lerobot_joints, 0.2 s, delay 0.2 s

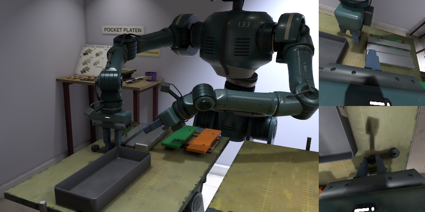R joints 83 19 -101 53 93 -76 -157, 597 -164 896, 0 0 -100, 20 -98 0, 23. L joints 54 19 -64 82 -96 48 -37, 519 -87 951, 14 -81 -57, -99 -17 0, 0. Torso joints 444. Base. Camera 1254 423 1271, -81 -52 -26, -54 84 1
{"right_j1.pos": 83.0, "right_j2.pos": 19.1, "right_j3.pos": -100.9, "right_j4.pos": 53.0, "right_j5.pos": 92.9, "right_j6.pos": -75.5, "right_j7.pos": -157.1, "right_grip.pos": 21, "left_j1.pos": 54.0, "left_j2.pos": 18.6, "left_j3.pos": -63.9, "left_j4.pos": 81.7, "left_j5.pos": -95.6, "left_j6.pos": 48.3, "left_j7.pos": -37.2, "left_grip.pos": 0, "t1.pos": 443.6, "forward.pos": 0.0, "left.pos": 0.0, "turn_left.pos": 0.0}

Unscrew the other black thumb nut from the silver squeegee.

{"right_j1.pos": 82.6, "right_j2.pos": 19.0, "right_j3.pos": -101.1, "right_j4.pos": 52.9, "right_j5.pos": 92.7, "right_j6.pos": -75.0, "right_j7.pos": -157.1, "right_grip.pos": 41, "left_j1.pos": 54.1, "left_j2.pos": 18.6, "left_j3.pos": -63.9, "left_j4.pos": 81.6, "left_j5.pos": -95.6, "left_j6.pos": 48.3, "left_j7.pos": -37.2, "left_grip.pos": 0, "t1.pos": 443.5, "forward.pos": 0.1, "left.pos": 0.0, "turn_left.pos": 0.0}
